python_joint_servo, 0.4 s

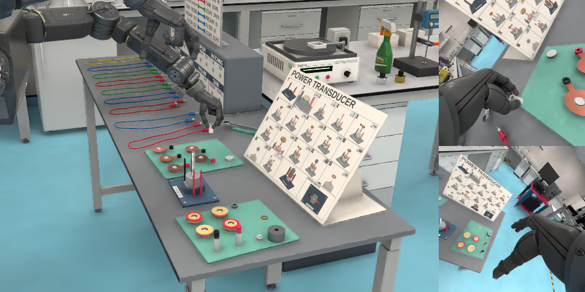R joints -2 123 27 107 111 -67 31, 464 -330 460, 0 0 -100, 100 0 0, 81, tips 13 -11 103, 20 89 104, 5 90 105, -8 34 56, -18 32 50. L joints 91 40 -121 73 78 -26 33, 652 242 67, 0 0 -100, -97 25 0, 7, tips 13 -29 104, 20 -48 104, 5 -51 105, -8 -33 51, -18 -33 46. Torso joints 784. Base. Camera 359 -1416 753, 17 89 -41, 98 -18 2
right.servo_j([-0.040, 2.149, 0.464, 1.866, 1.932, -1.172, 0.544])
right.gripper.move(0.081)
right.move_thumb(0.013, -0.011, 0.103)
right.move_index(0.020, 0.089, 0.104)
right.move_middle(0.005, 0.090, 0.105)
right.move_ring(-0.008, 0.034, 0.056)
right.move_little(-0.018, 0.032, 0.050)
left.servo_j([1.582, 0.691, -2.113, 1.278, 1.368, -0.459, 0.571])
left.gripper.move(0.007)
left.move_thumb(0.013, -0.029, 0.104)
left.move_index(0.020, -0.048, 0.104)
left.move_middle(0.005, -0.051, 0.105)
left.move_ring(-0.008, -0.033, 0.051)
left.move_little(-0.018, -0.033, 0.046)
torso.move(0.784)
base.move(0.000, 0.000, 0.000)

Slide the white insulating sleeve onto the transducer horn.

right.servo_j([-0.040, 2.149, 0.463, 1.866, 1.930, -1.171, 0.544])
right.move_thumb(0.013, -0.010, 0.103)
left.servo_j([1.792, 0.650, -2.089, 1.570, 1.244, -0.686, 0.871])
left.gripper.move(0.000)
left.move_thumb(0.013, -0.039, 0.101)
left.move_index(0.019, -0.045, 0.104)
left.move_middle(0.005, -0.045, 0.103)
left.move_ring(-0.008, -0.034, 0.048)
left.move_little(-0.018, -0.034, 0.044)
